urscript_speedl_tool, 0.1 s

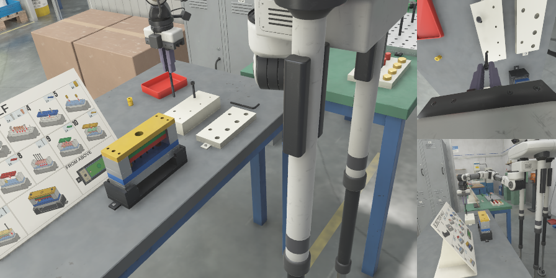R -169 508 1149, 0 100 0, 79 0 -61, 12. Base. Camera 698, -6 56 83, 99 10 0

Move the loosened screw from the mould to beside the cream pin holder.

speedl(in_tool([-0.002, -0.002, 0.082, -0.02, 0.01, 0.04]), a=5)
rq_move(255)
set_base([0.000, 0.000, 0.00])
